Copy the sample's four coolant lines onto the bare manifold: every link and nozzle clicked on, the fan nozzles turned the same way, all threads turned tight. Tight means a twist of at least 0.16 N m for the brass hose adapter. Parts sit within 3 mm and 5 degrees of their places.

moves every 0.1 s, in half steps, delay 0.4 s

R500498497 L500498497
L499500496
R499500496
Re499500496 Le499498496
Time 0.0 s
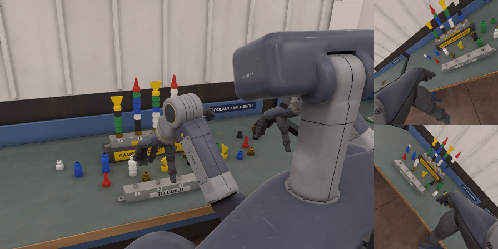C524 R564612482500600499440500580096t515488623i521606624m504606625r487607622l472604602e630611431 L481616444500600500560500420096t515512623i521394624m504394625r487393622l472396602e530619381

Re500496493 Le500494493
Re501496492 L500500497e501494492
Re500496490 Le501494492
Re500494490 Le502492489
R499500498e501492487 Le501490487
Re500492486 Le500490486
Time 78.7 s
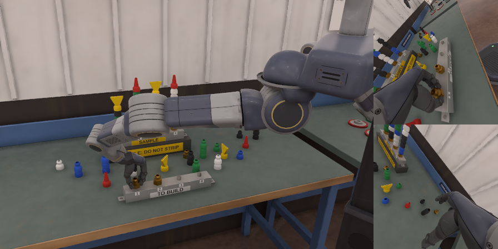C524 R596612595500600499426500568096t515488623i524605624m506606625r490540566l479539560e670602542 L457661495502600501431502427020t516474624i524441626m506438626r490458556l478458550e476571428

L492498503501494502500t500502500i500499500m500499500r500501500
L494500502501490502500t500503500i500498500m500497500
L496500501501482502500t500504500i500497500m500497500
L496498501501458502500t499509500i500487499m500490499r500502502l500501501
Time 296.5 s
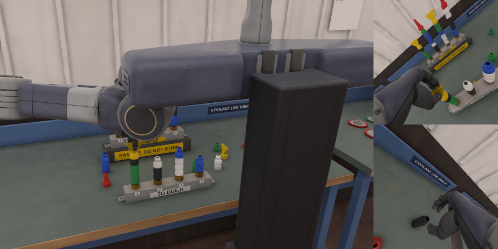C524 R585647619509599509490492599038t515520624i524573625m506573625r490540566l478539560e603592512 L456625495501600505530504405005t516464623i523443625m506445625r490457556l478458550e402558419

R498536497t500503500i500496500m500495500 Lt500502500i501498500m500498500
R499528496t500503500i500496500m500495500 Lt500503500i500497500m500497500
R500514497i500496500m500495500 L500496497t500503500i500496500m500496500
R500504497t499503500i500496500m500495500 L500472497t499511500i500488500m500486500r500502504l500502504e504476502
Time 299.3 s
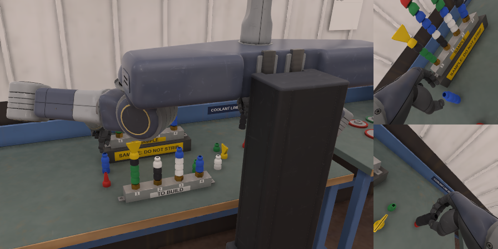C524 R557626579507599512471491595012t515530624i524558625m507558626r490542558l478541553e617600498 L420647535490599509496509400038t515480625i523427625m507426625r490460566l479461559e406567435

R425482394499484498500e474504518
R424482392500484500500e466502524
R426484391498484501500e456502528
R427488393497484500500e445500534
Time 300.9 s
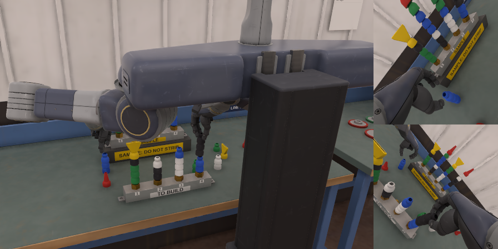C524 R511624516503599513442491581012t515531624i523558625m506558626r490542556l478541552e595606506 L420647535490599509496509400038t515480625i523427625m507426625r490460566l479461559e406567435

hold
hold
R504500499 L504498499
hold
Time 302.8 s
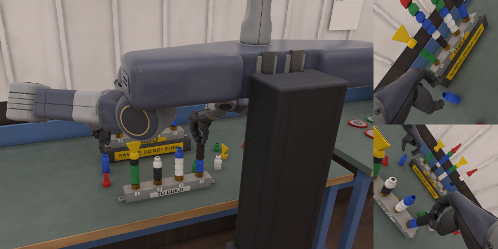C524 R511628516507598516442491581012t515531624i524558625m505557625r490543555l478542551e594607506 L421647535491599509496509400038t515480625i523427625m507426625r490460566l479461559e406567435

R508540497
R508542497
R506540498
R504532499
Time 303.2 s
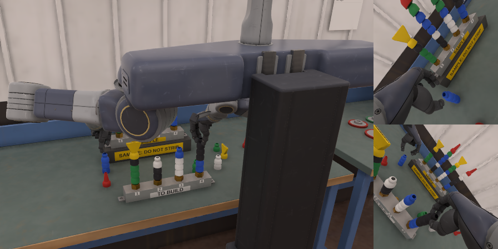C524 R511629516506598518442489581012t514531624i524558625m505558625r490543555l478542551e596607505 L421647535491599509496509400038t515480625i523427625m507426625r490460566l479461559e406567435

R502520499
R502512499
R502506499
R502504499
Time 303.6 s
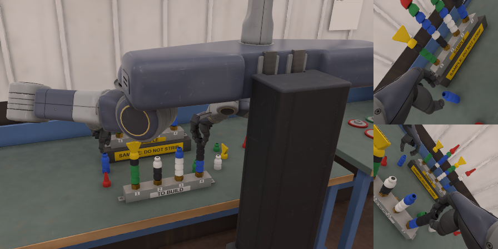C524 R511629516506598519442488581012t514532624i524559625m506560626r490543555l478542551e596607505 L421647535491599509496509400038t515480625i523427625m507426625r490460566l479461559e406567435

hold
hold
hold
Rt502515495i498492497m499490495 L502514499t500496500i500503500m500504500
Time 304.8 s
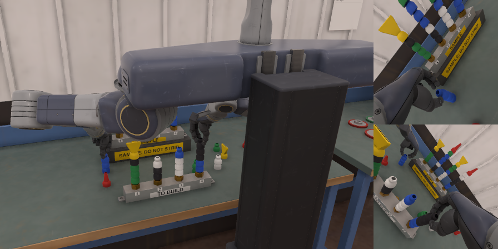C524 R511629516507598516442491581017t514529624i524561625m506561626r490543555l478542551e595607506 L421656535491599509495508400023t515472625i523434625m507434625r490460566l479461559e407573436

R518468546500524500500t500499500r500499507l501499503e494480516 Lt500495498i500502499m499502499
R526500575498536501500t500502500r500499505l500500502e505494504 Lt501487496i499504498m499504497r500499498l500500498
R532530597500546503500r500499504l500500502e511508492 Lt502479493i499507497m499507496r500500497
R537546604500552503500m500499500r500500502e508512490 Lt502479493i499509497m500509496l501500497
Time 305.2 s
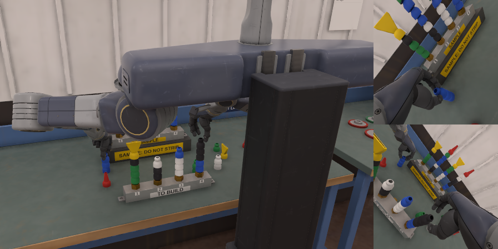C524 R512622518508598516445491583040t515519624i524574625m506573625r490541560l478540555e592604508 L421656535491599509495509401016t515469625i524438626m507438626r490460566l479461559e407574436

R537548604500552503500r500500501e500510493 Lm500510496r500500497
R535550602501550502500l501500501e490508497 Li498510497r500500497l501499498
R534552601501550502500e481504501 L502496499r500500497l500500498
R534554601502550503500e473502504 L502480499r500500497l500500498
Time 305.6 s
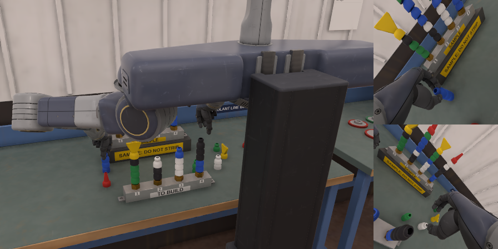C524 R518626538511599511475492597038t515520624i524574626m506574625r490540565l478540558e593604508 L421656535491599509495508400013t516466624i524439625m506438625r490460564l479461557e407574436

R534554601502550503500l500499501e465498510 L506462498
R533556599502548503500e456492514 L523446498t501481493r500499497l500499498e497468502
R531556593504546502500e448486517 L547438501500498500500e500466510
R528554578503538500500 L573438503500496500500e505472521
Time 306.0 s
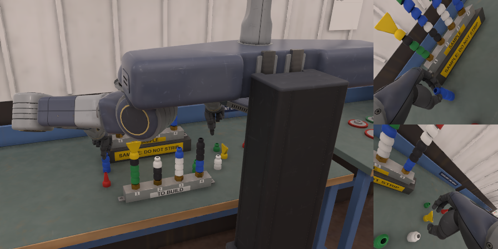C524 R526638560513599506513492599038t515520624i524574626m506573625r490540566l479540559e590605508 L421655535491599509495509401012t516466624i524439625m506438625r490460561l479460555e407572435

R521552561503530500500l501500500 L592440502500494500500r500499498l500499498
R511542534503518500500 L603440496500494500500
R504528509 L603442486500494500500
R502518499501500502500 L599440470500494500500r499499499e511480529
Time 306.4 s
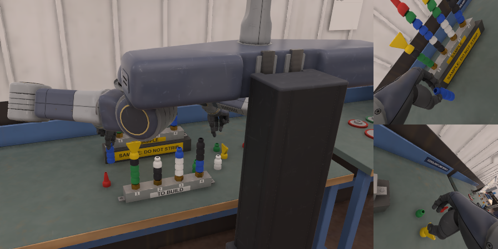C524 R533651580514599502546492588038t515520624i524574626m506573625r490540566l478539559e580603511 L430642536491599509496509400012t515466624i524439625m506438625r490459558l479459553e406566436

R502510499 L591440455500494500500e509472523
Re494500499 L582444440500494500500e508470514
R500502497 L572448425500494500500e505472507
L561452413499494498500e500472497
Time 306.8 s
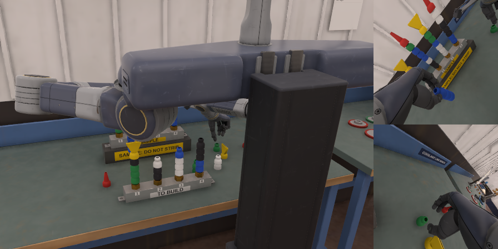C524 R534658585513599501553492584038t515520624i524574626m506573625r490540566l479539559e575603511 L452629532490599509501509400012t515466624i524439625m506438625r490458556l478459551e408562442

L551456410499494498500e503472498
L541474415e503486498
L531492429498498501500e501494502
L517510458
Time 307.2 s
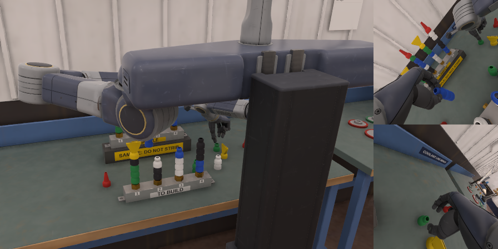C524 R534659585513599501553492584038t515520624i524574626m506573625r490540566l479539559e575603511 L468617517490599509506509401012t515466624i524439625m506438625r490458556l478458551e409556443

L507522485
L502520496
L500512497
L500506497
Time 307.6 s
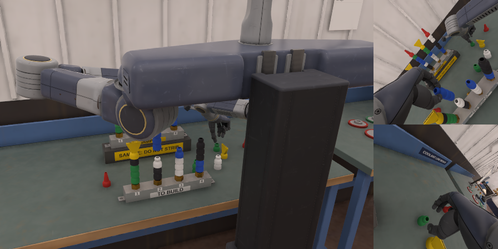C524 R534659585513599501553492584038t515520624i524574626m506573625r490540566l479539559e575603511 L474615502489599509508510401012t515466624i524439625m506438625r490458556l478458551e409554443

hold
hold
hold
hold
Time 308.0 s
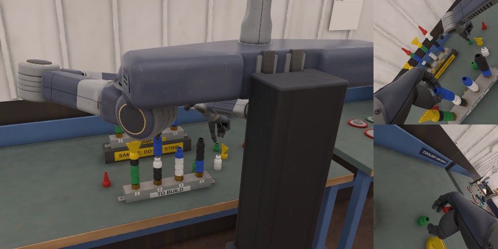C524 R534659585513599501553492584038t515520624i524574626m506573625r490540566l479539559e575603511 L474618502489599508508509401012t515466624i524439625m506438625r490458556l478458551e409556443

hold
hold
L500500497
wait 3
L501500494499498498500
L501500492497498500500
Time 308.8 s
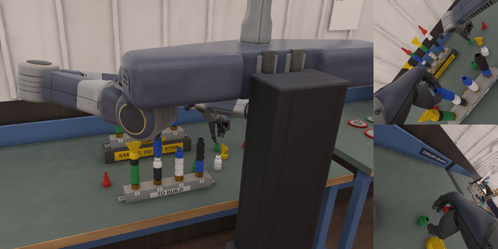C524 R534659585513599501553492584038t515520624i524574626m506573625r490540566l479539559e575603511 L474618502489599508508509401012t515466624i524439625m506438625r490458556l478458551e409556443

L500502493
L501508494
L502512496
L503512498
L502514499
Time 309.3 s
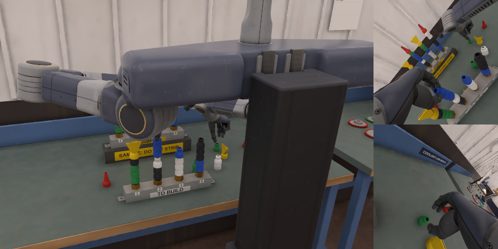C524 R534659585513599501553492584038t515520624i524574626m506573625r490540566l479539559e575603511 L474619501489599507509507401012t515466624i524439625m506438625r490458556l478458551e409556443

L500516497e502504503
L500514497
L499516496t500482494r500499500
L498524494
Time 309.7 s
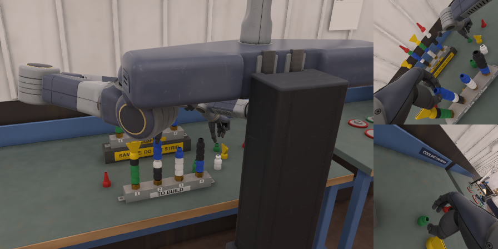C524 R534659585513599501553492584038t515520624i524574626m506573625r490540566l479539559e575603511 L474622501489599507509507401012t515466624i524439625m506438625r490458556l478458551e409559444

L497530492t502481493
L497536492
L494542492
L494540492
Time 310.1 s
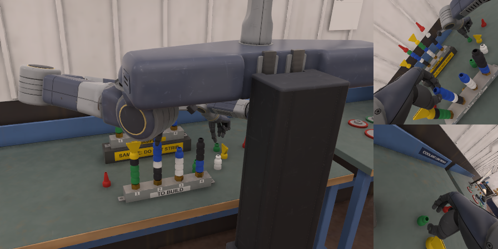C524 R535658585513599502553492584038t515520624i524574626m506573625r490540566l479539559e575603511 L474623501489599508509509401012t515466624i524439625m506438625r490457556l478458551e409559444

hold
L495530493
L498518494
L499510496
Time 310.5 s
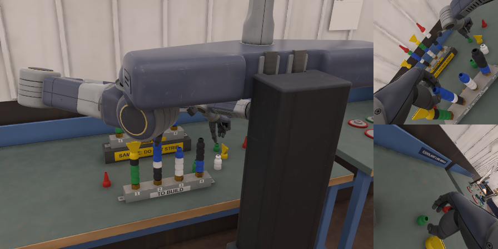C524 R535658585513599502553492584038t515520624i524574626m506573625r490540566l479539559e574603511 L474624501489599510508511401012t514465623i524438625m506436625r490457556l478458551e409560443

L500504497
L499504496
Le501492502
hold
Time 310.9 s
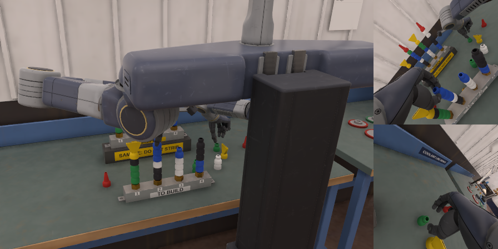C524 R534659585513599501553492584038t515520624i524574626m506573625r490540566l479539559e574603511 L474623501489599508509509401012t514465623i524438625m506436626r490457556l478458551e409560443

hold
R499514498t500503500i500495500m500496500 Lt502486496i499507498m500509497
R499530498t500504500m500495500 Lt501495499i500502499m500503499
R498536497i500494500 Lt500501500i500499500m500499500
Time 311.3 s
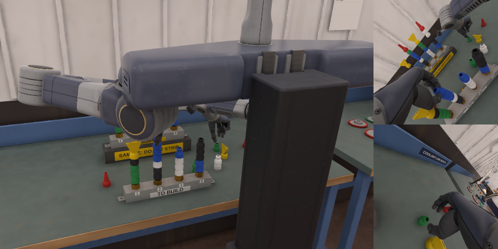C524 R534658585513599502553492584038t515520624i524574626m506573625r490540566l479539559e575603511 L474623501489599507509508401012t514465624i524438625m506437626r490457556l478458551e409559444

R500536497t500504500i500494500m500495500 Lt500502500i500498500m500498500
R500528497t500503500i500494500m500495500 Lt500503500i500497500m500496500
R499516498t500503500i500494500m500495500 L500500497t500504500i500496500m500495500
Rt500503500i500494500m500495500 L500478497t501513500i499489500m500490499r500501502l500500503
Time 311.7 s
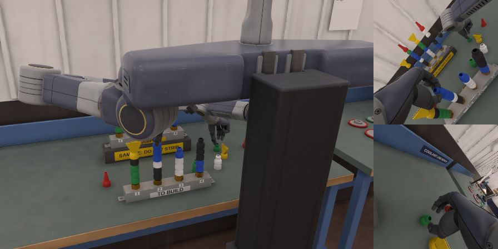C524 R534664585513599501553492584030t515524624i524569626m506569625r490540566l479539559e573605510 L474623501489599507509508401014t514466624i524437625m506436626r490457556l478458551e409559444

Rt500504500i500494500m500495500 L498454501500502500500i499488500m500493499r500502506l500501503
Ri500494500m500495500 L483454522500506500500t501509500i500494500r500501504l501502506
Rt500501500m500495500 L466472549501510502500r500501503l501502505e489478471
Rt500499500i499499499m500495500 L445500571502516503500i500502500r500500502l500500503e487496468
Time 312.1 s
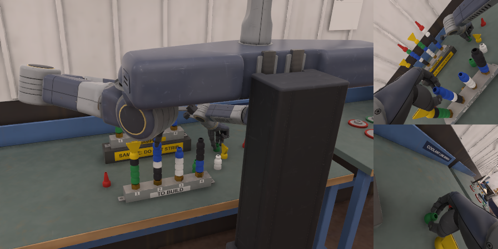C524 R534668585513599501553492584020t515527624i524562626m506563625r490540566l479539559e572606510 L474622500489599507509508401025t514471624i524432625m506431626r490457557l478459552e409558443

Rt500505499i499496499m500499499 L428528578502522503500l500500502e485514464
Rt501514497i499494498m500497498r500500498l500501498 L409544562503524500500i500501500r500500502l500500502e483518451
Rt502521494i498491497m500495496r500500497l501500497 L397552538504524502500m500501500r500500502e484514445
R502500496502500499500t501516495i498492497m500494497 L393556504504524502500r500500502e484510433
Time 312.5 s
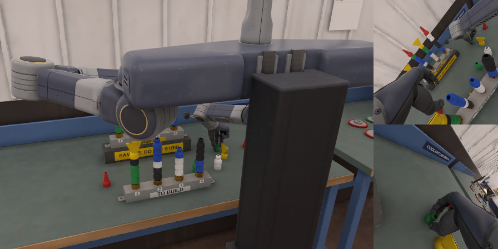C524 R534668585513599502553492584016t515527625i524558626m506558626r490540566l479539559e572605510 L467616511489599508501508400039t515480624i524426625m507426625r490459562l479461557e407553438

R502496496t501515496i498491497m500493497r500500497l501501498 L398562477504522502500r500500502e488504430
R503478498t502516496i498490497m500492497r500500497l501500498 L405568462506520501500e493494441
R502454499t502517495m500491496l500500498 L418574457503518500500
R496430491500496500500t502518494r500500497l500500498e518482512 L445578468501510502500r500501501
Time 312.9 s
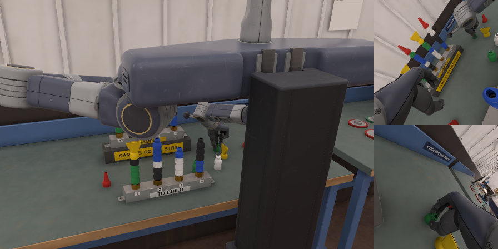C524 R534668585513599502553491584013t515530624i524557626m506559625r490540563l479539557e572606510 L446627520490599511482509402038t515480624i524427625m507427625r490459564l478461559e403556426

R489414478500490500500i498490496m499491496l500500498e526480513 L471578484501506502500e498548497
R472412454498478501500t502520494i498489496r500501497l500501498 L491560491e497562492
R453414430498466501500t502520493m499490495l500501498 L499536496e499544496
R443424413500458500500r500501498 L502520496501500502500e500522500
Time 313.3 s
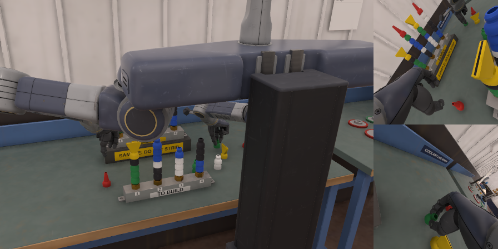C524 R533659584514599503552491585012t515530624i524557626m507558625r490540560l479539554e575604511 L428643513491598515471512405038t515480624i524427625m507427625r490459565l478461559e402556417

R439434406500456500500r500501498l500501499 L503510498
R436442406499454498500l500501499 L503504500
R433444405499454498500e492490506 L503502500
R434446402498452501500r500502499e486484508
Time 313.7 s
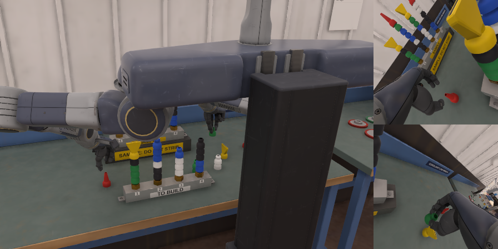C524 R524640571512599506530491595012t515530624i524556626m506558625r490541558l478541552e581603511 L426653512491598516469512406038t515480624i524427625m507427625r490460566l478461559e402565415

R434448402498452501500e478484511
R433450401497452500500e466484511
R433450401499452498500e459482512
R433450401500452500500e456478511
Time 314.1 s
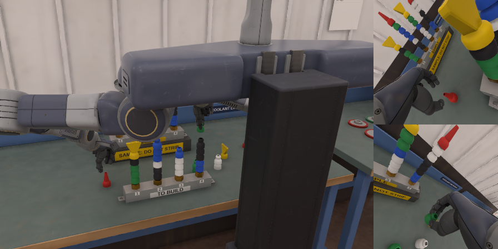C524 R509628550510599510496491599012t515530624i524556626m506558625r490542556l478542551e581601512 L426654512491598516469512406038t515480624i524427625m507427625r490460566l478461559e402566416

R435454401498452501500e449478507
R435456401498452501500e445478505
R435458401498452501500e440476501
R441470409498456501500e447480498
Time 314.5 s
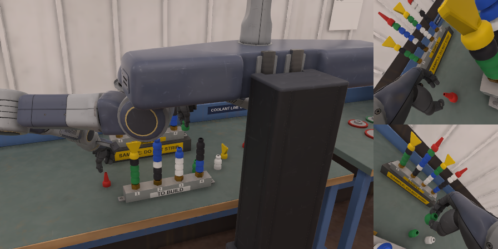C524 R493617529506599513460491591012t515530624i524556626m506558625r490543556l478542551e572597515 L426654512491598516469512406038t515480624i524427625m507427625r490460566l478461559e402566416

R450484425498464501500
R471504455500478500500
R493520483500492500500
R502522496
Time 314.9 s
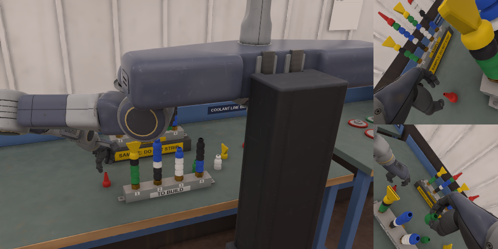C524 R478608508502599513430492571012t515530624i524556626m506558625r490543556l478542551e559592515 L426654512491598516469512406038t515480624i524427625m507427625r490460566l478461559e402566416

R504514499
R502506499t503520494
hold
hold
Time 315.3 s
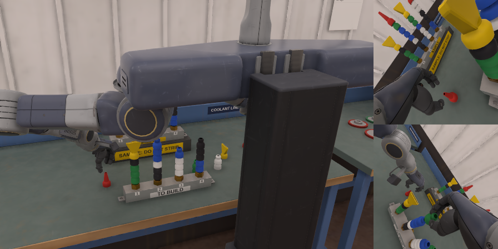C524 R474611502501599513423492564012t515530624i524556626m506558625r490543556l478542551e557593514 L426654512491598516469512406038t515480624i524427625m507427625r490460566l478461559e402566416

hold
hold
R504500499
hold
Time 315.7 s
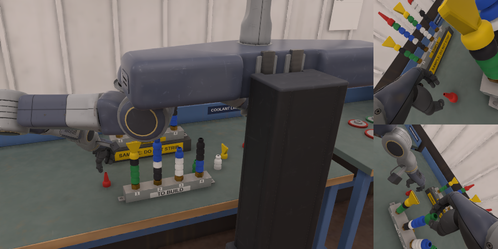C524 R474612502501599513424492564012t516530624i524556626m506558625r490543556l478542551e557594514 L426654512491598516469512406038t515480624i524427625m507427625r490460566l478461559e402566416

R503500498500498500500 L504498499
L506498498
R504500499
L504498499
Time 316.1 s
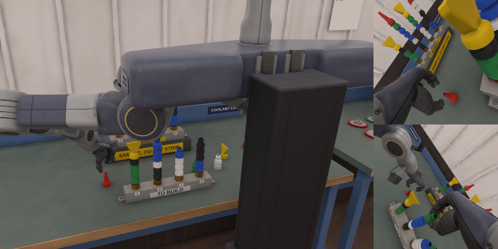C524 R474612502500599513424492564012t516530624i524556626m506558625r490543556l478542551e557594514 L426654512491598516469512406038t515480624i524427625m507427625r490460566l478461559e402566416

hold
hold
R503500500497500507500
R503504500495500511500
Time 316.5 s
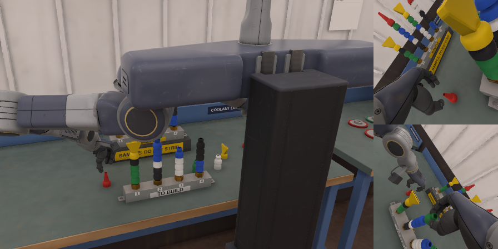C524 R474612502500599513423492563012t516530624i524556626m506558625r490543556l478542551e557594514 L426654512491598516469512406038t515480624i524427625m507427625r490460566l478461559e402566416

R503508500
R503512498
R502514499
R502516499
R504516499
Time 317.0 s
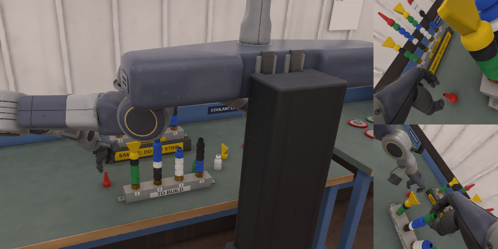C524 R474613502496599511423490564012t516530624i524556626m506558625r490543556l478542551e560597513 L426654512491598516469512406038t515480624i524427625m507427625r490460566l478461559e402566416

R506516498
R508522497e512506499
R509530499
R509538499
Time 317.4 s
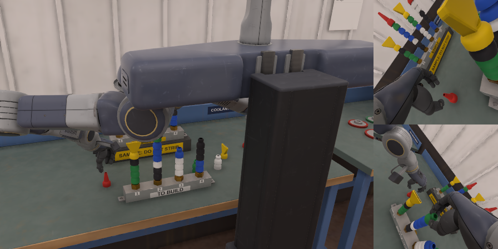C524 R473616502496599511424489564012t516530624i524556626m506558625r490543556l478542551e561599512 L426654512491598516469512406038t515480624i524427625m507427625r490460566l478461559e402566416

R509542499
R509542499
R507540500
R506530501
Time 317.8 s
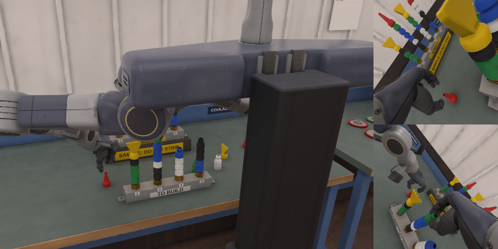C524 R474617502494599512424487563012t516531624i525557626m506559625r490543556l478542551e563599512 L427654512491598516470512406038t515480624i524427625m507427625r490460566l478461559e402566416

R504520499
R502512499
R502504499
hold
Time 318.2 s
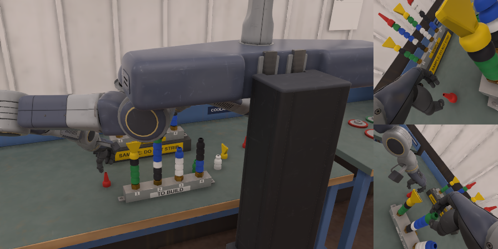C524 R474617502493599512424487563012t515531624i525558626m506560625r490543556l478542551e563599512 L427654512491598516469512406038t515480624i524427625m507427625r490460566l478461559e402567416

hold
hold
hold
Rt501515496i498491497m500492497
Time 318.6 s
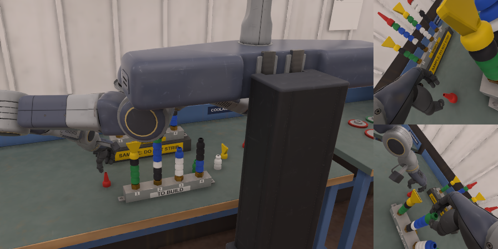C524 R474617502495599511424489564012t516531624i525557626m506559625r490543556l478542551e562599513 L426654512491598516469512406038t515480624i524427625m507427625r490460566l478461559e402567416

Rt500505499i499497499m500497499
Rt500499500i500501500m500501500
Rt500498500i500502500m500502500
Rt500497500i500503500m500504500
R504500499t500496500i500504500m500505500
R504476499t500487500i501517499m500513500r500498504l501498502
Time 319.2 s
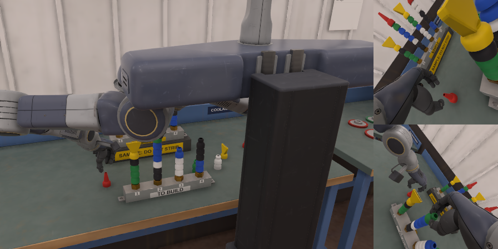C524 R474617502495599511424489564013t515530624i525558626m506559626r490543556l478542551e562599512 L426654512491598516469512406038t515480624i524427625m507427625r490460566l478461559e402566416

R502456503i500517498m500511500l501498506
R503464525500494500500t500494500i498511499r500498507l500499504e508476514
R506486554500488500500t500501500i498502500m500502500l500499503e538486515
R512520582502480499500i499497501r500500502l500500502
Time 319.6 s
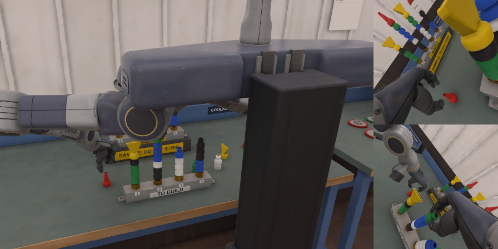C524 R474615502496599511424490564025t515525624i525564626m506566626r490543556l478541551e561598513 L426654512491598516469512406038t515480624i524427625m507427625r490460566l478461559e402566416

R519550597502476499500r500500502
R532568595502474499500r500500502l500500502
R548576581502472499500
R567578563502472499500r500500502l500500502e588532472
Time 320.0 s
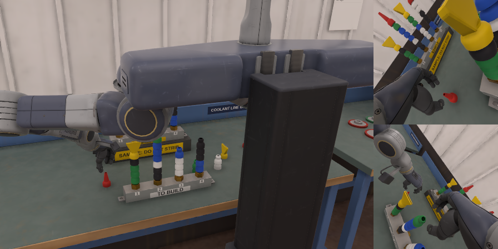C524 R475612513496599511418490556039t515519624i524575626m506573626r490541563l478539556e568596515 L426654512491598516470512406038t515480624i524427625m507427625r490460566l478461559e402566416

R581576546502472499500e590530464
R591574529502474499500l501500501e587532453
R595572516502476499500e582530447
R585564506502480499500e568524450
